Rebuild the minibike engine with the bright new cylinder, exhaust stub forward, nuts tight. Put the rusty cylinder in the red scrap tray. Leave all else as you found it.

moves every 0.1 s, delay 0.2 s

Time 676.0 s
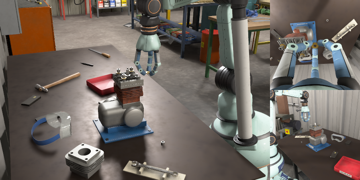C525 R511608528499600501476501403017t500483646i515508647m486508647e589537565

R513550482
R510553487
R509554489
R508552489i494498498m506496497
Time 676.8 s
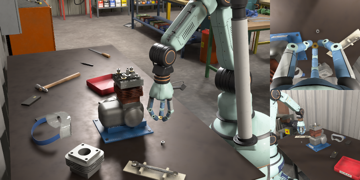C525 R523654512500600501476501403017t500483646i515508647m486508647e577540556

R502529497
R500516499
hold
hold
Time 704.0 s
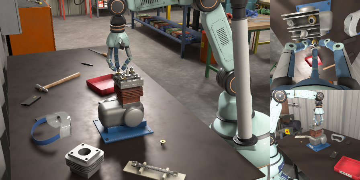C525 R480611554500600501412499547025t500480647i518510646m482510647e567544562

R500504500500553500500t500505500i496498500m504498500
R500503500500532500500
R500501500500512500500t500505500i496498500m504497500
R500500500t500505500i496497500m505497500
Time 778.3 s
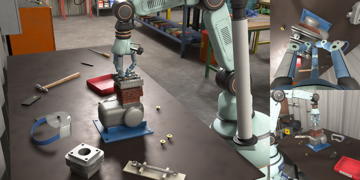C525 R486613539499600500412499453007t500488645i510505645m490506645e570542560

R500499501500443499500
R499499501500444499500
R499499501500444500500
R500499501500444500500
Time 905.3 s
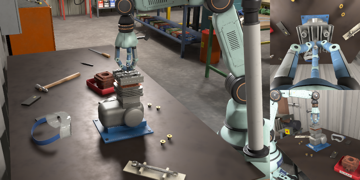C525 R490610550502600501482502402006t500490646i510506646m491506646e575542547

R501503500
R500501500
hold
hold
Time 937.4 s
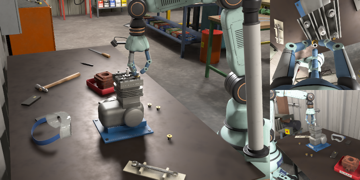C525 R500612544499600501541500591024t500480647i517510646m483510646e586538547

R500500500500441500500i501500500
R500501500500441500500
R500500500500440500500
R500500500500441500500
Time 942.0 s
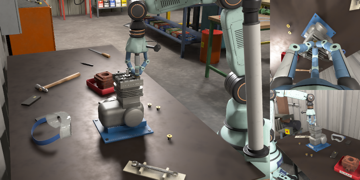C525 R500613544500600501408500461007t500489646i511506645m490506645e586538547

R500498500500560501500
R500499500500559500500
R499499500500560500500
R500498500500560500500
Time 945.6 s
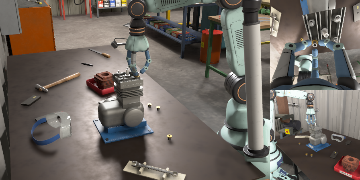C525 R500612544500600501521499598025t500480646i517510646m482510646e586538547

R499501500500446500500i503499501
R500500500500447500500
R500500500500447500500i501500500
R500501500500447500500
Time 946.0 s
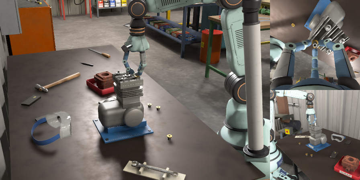C525 R500612544499600501443499582024t500480646i517510646m482510646e586538547

R500502500500446500500
R500503500500446500500
R500504500500451500500t500504500i496498500m504498500
R500503500500469500500
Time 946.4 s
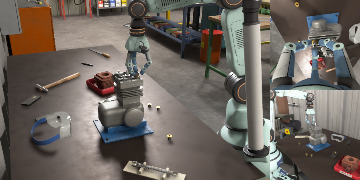C525 R500612544499600501401499516025t500480646i518510646m482510646e586538547

R500501500500489500500i496498500m504498500
Rt500504500i496498500m504498500
Rt500504500i496498500m504498500
hold
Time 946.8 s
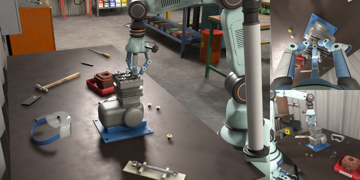C525 R500613544499600500405499468018t500483646i515508646m486508646e586538547

Rt500504498i493496497m507496497
Rt500510495i486492492m514492492
Rt500513493i483490489m517490489
R500500500
Ri485492490
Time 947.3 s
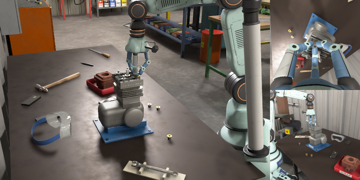C525 R500613544499600500405499469008t500488645i510505646m490506646e586538547

Rt500511494m515491490
hold
R500500500500504500500
R500500500500522500500
R500500500500542500500t500512494i484492490m516490490
R500500500500552500500
R500499500500554500500
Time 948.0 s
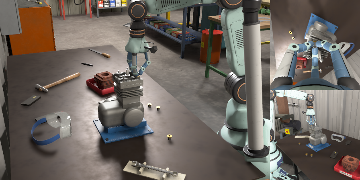C525 R500613544499600500402499482008t500488645i511505646m491506646e586538547

R500500499500553500500i482495490m513487490
R500500499500554500500t500514492i478495488m513484488
R500500500500554500500t500513493i480499490m510483490
R500499500500554500500i480500490m510480489
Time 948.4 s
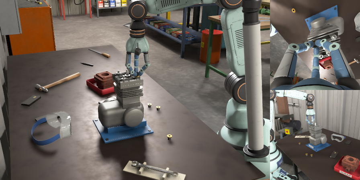C525 R500613544499600501424499565008t500488646i512501645m494510645e586538547

R501499500500554500500t500511494i482504492m506479491
R500500500500555500500i482505492m505478491
R500500501500553500500i481505492m505477490
R502499501500554500500t501513493i481506492m507474488
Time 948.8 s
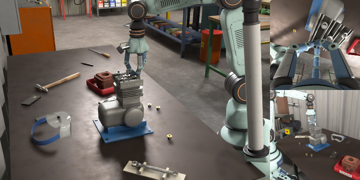C525 R500613544500600501485499599008t500488645i512499645m495511645e586538547

R503499500500554501500t501515491i480507491m509472485
R502499499500553501500t501516490i480508491m509471485
R502499499500554500500t500516491i481497489m515482487
R503498499500550500500t500515492i483497490m513483488
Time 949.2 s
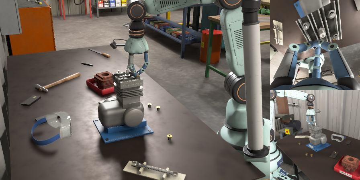C525 R499614544499600501560500580006t500489645i508497643m497512644e586538547

R503498498500532500500t500509495i490501495m506487493
R503498498500512500500t500498499i501508501m489498503
Rt500491502i510514505m478504508
R502499498t500491502i510514505m475505509
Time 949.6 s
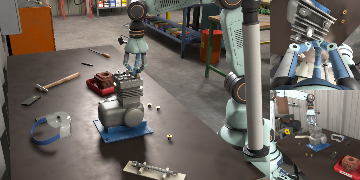C525 R499614544499600501597501523005t500489645i508494642m507508638e586538547

Ri509512504m473505509
Ri504507502m474503508
Rt500499500i501503500m491499502
Ri500501500m501498500
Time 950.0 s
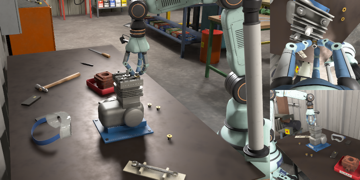C525 R500613544499600501597501522021t500480647i517507646m487512646e586538547

Rm505497499
Rm505498499
Rm503499499
hold
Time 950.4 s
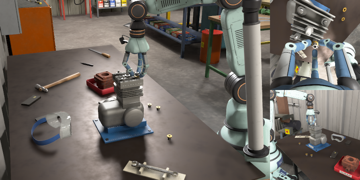C525 R500613544499600501597501523027t500480647i518510647m479511648e586538547

R500499500t500498500i502501500m499501499
R500494500
R500488500t500498500m498501500
R501481501
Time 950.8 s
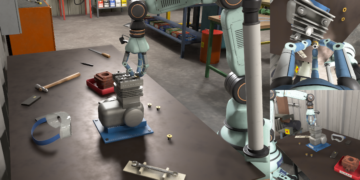C525 R500613544499600501597501523027t500479647i518511647m482510646e586538547

R503477505
R512486520
R521499535
R526505542
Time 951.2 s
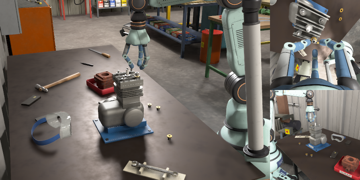C525 R501605546499600501597501523030t500477647i520511647m480511647e588538547

R527507544
R526513543
R524521538
R520532532
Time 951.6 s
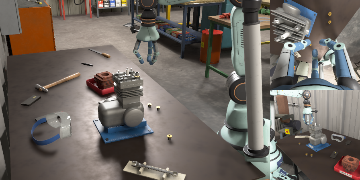C525 R514608566499600500597501523030t500477647i520511647m480511647e598536546

R515541525
R510547518
R508550513
R507550511
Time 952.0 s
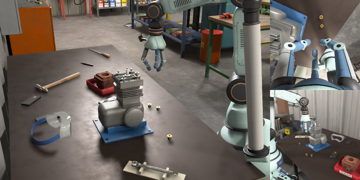C525 R520622577499600500597501523030t500477647i520511647m480511647e599536545

R507550511
R507550512
R507549511
R506546509
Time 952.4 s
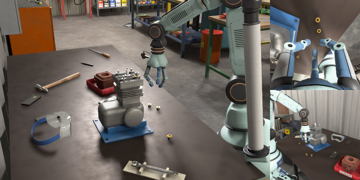C525 R524647583500600501597500523030t500477647i520511647m480511647e589538549

R504541507
R502531504
R501520501
R500509500
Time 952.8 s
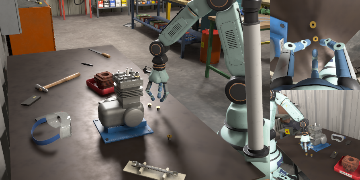C525 R526665586500600501597500523030t500477647i520511647m480511647e579541554

hold
R500500500
hold
hold
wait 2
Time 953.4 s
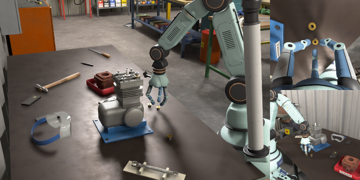C525 R526668586499600501597500523030t500477647i520511647m480511647e578542555

R501504500
R501508499
R501510499
R501511500
R500510500
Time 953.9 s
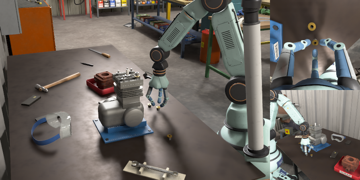C525 R526670586499600501597500523030t500477647i520511647m480511647e577542556

R500507500
R500504500
hold
hold
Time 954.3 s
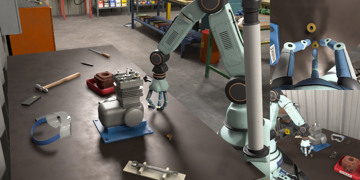C525 R526674586499600501597500523030t500477647i520511647m480511647e574543557

Rt500505500i496497500m504498500
hold
Rt500505500i495497500m504498500
Rt500505500i495497500m505497500
Rt500505500i495498500
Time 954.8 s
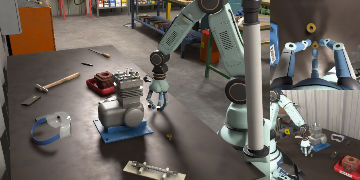C525 R527674586499600501597500523024t500481647i517510647m482510647e574543557

Rt500503500i497499500m502499500
Rt500503498i495497497m505497497
Rt500503497i494496496m506497496
hold
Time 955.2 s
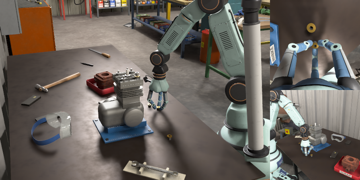C525 R526674586499600501597500523018t500484647i515508648m485509648e574543557

Rt500504498i495498497
Ri496498498m504498498
hold
hold
R500493500
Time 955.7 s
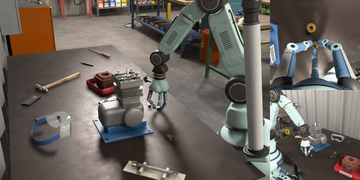C525 R527674586499600501597500523017t500484646i514508646m485509646e574543557

R499484500500499500500
R497473498500495500500
R494463496500491500500
R492455494500488500500
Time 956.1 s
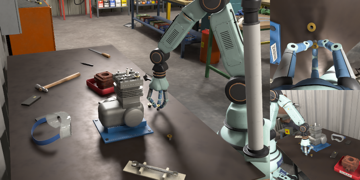C525 R526669585499600501597500525017t500484646i514508646m485509646e578541555

R490449493499485500500
R490447493499484500500
R490446493500485499500
R489445493500485499500
